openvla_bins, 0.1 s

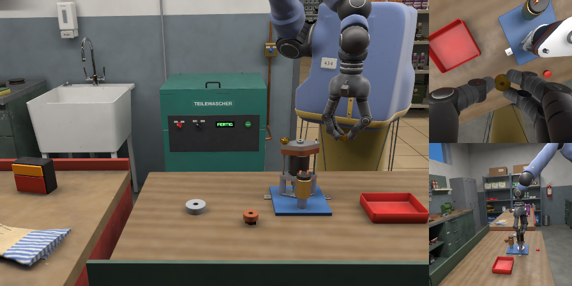R 383 -30 1142, 2 94 34, -85 -16 49, 13, tips 0 -19 176, 15 18 178, -15 15 177. Base. Camera 578, -2 -94 -34

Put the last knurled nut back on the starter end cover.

116 122 125 128 97 115 0 128 128 128 128 128 128 128 128 128 128 128 128
